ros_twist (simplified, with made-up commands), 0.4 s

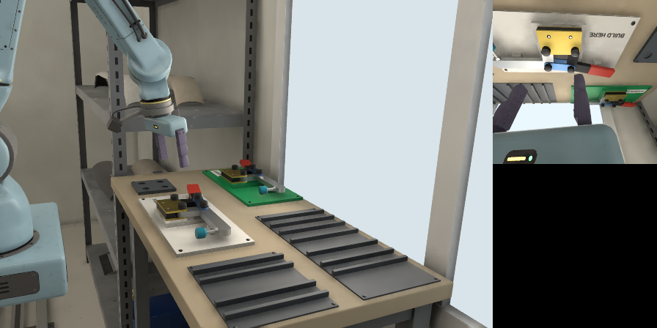R 398 32 138, 15 4 -99, -26 97 0, 72. Base. Camera 160 -897 352, 41 88 -24, 91 -42 3

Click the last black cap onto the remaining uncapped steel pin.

twist: {linear: {x: -0.018, y: -0.016, z: 0.033}, angular: {x: -0.02, y: 0.00, z: 0.00}}
gripper: {position: 0.072}
cmd_vel: {linear: {x: 0.000, y: 0.000}, angular: {z: 0.000}}
